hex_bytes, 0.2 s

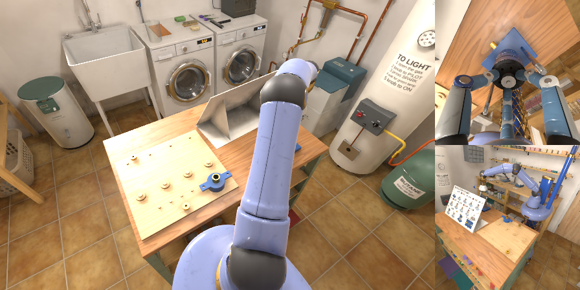R 291 616 642, -1 100 1, 72 1 -69, 34, tips 0 -25 146, 21 13 146, -22 12 146. Base. Head -29 49. Camera 755, 0 75 66, 100 0 0

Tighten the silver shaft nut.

7FD810814800800800D1880083D8067CD7E27FF82C7E4801800800800800800
